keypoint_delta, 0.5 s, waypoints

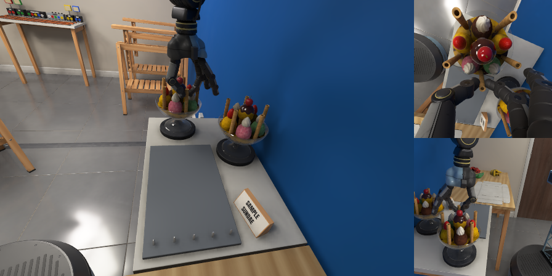R -37 259 613, 7 100 3, 88 -7 46, 7, tips 0 -18 175, 30 95 177, 0 12 178, -30 97 176. Camera 462, 7 59 81, 99 -12 0

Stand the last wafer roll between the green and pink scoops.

R500506499507500504494500497t500505498i500500500m500493497r500500500
